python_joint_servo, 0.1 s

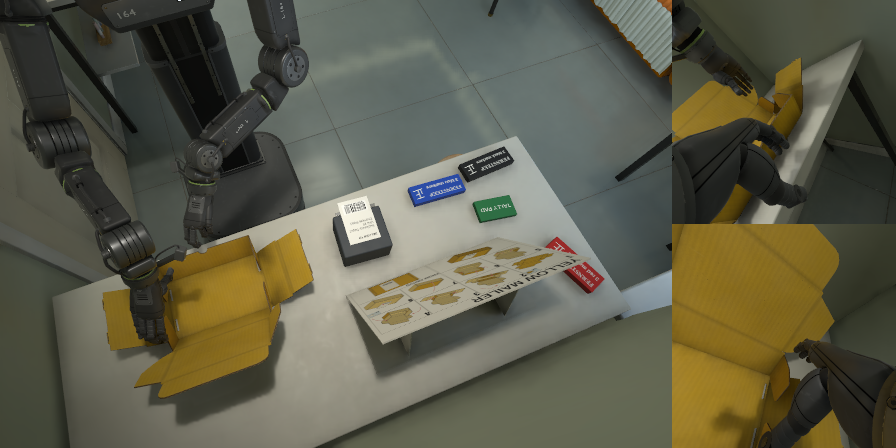R joints 34 16 -29 74 9 -77 45, 605 -204 872, -14 6 -99, 92 -37 -15, 81, tips 13 -31 89, 17 110 89, 3 110 90, -11 111 88, -26 104 71. L joints 17 6 -63 84 -12 -46 42, 430 -115 797, 17 -11 -98, -83 52 -20, 50, tips 13 -8 105, 20 -71 106, 6 -71 105, -8 -34 56, -18 -33 50. Torso joints 823. Base. Camera 899 61 1740, -36 14 -92, 37 93 0
right.servo_j([0.586, 0.286, -0.501, 1.290, 0.151, -1.348, 0.777])
right.gripper.move(0.081)
right.move_thumb(0.013, -0.031, 0.089)
right.move_index(0.017, 0.110, 0.089)
right.move_middle(0.003, 0.110, 0.090)
right.move_ring(-0.011, 0.111, 0.088)
right.move_little(-0.026, 0.104, 0.071)
left.servo_j([0.301, 0.098, -1.102, 1.468, -0.217, -0.807, 0.729])
left.gripper.move(0.050)
left.move_thumb(0.013, -0.008, 0.105)
left.move_index(0.020, -0.071, 0.106)
left.move_middle(0.006, -0.071, 0.105)
left.move_ring(-0.008, -0.034, 0.056)
left.move_little(-0.018, -0.033, 0.050)
torso.move(0.823)
base.move(0.000, 0.000, 0.000)

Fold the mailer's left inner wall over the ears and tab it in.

right.servo_j([0.588, 0.285, -0.501, 1.286, 0.153, -1.347, 0.776])
right.move_ring(-0.011, 0.111, 0.087)
right.move_little(-0.026, 0.106, 0.070)
left.servo_j([0.302, 0.097, -1.102, 1.465, -0.215, -0.807, 0.729])
left.gripper.move(0.051)
left.move_index(0.020, -0.071, 0.105)
left.move_middle(0.005, -0.071, 0.106)
